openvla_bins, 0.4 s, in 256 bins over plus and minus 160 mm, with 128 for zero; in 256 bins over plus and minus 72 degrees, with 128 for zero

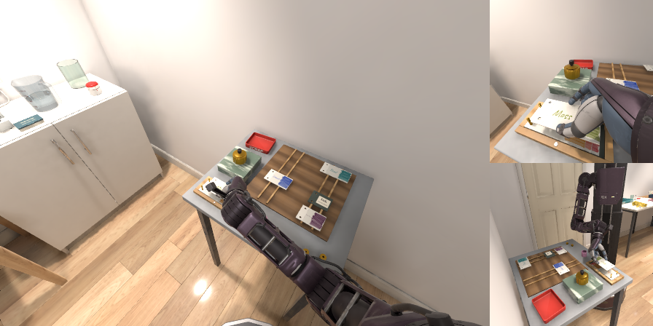R -67 81 676, -56 21 80, 57 -60 56, 27, tips 13 10 104, 13 63 105, 5 37 56, -8 35 50, -18 34 45. Base. Head -10 47. Camera 1388, 0 -69 -73

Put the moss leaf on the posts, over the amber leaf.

115 124 135 128 128 129 37 128 128 128 128 128 128 128 128 128 128 128 128 128 128 128 128 128 128 128 128
